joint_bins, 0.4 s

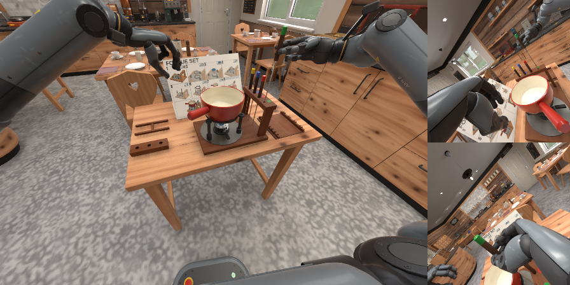R joints 37 85 -10 92 135 -48 47, 629 -297 1167, 7 98 -17, 99 -9 -8, 10, tips 17 34 124, 25 59 125, 6 60 124, -14 42 56. L joints 75 62 -40 103 90 -60 10, 629 60 1125, 21 -26 -94, -61 72 -34, 26, tips 17 -25 123, 25 -68 125, 6 -68 124, -13 -40 67. Torso joints 529. Base. Camera 130 -11 1286, 70 -9 -71, -13 -99 0

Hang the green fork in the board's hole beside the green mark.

124 130 127 130 133 131 123 0 128 128 128 128 128 128 128 128 128 128 128 128 128 128 128 128 128 128 128 69 128 128 128 128 128 128 128 128 128 128 128 128 129 128 128 128
